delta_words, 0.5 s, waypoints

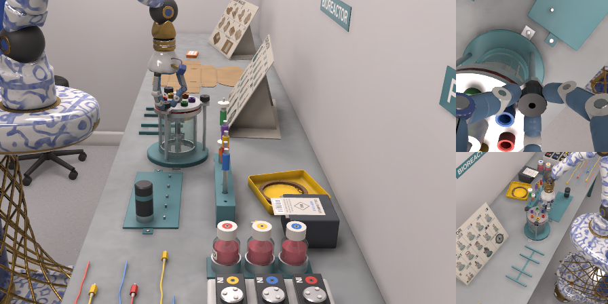R -159 473 1378, 0 100 0, -99 0 -10, 24, tips 0 -20 147, 17 10 147, -17 10 148. Base. Camera 668, 1 41 91, 100 -3 0

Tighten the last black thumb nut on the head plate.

R near 1 cw 56 close 18t500513494i484492492m515490491 B500500500
